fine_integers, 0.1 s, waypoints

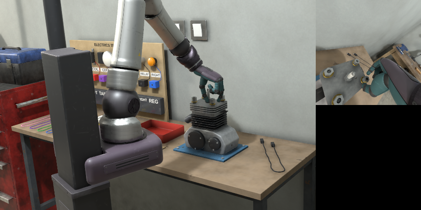R 493 101 1022, 0 1 -100, 76 -65 -1, 15, tips 15 26 124, 15 68 125, 6 43 74, -10 40 66, -21 39 60. Base. Camera -523 -1169 1451, 50 82 -26, 84 -54 -7
49309,10148,102175,-28508,-13048,21,1522,1531,2570,12399,1533,6848,12540,642,4334,7407,-966,4041,6588,-2149,3928,5962,0,0,0

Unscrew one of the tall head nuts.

49227,10293,102061,-31293,-3064,-35,1550,1545,2562,12401,1519,6837,12481,637,4355,7385,-966,4040,6597,-2120,3848,5894,-9,63,1
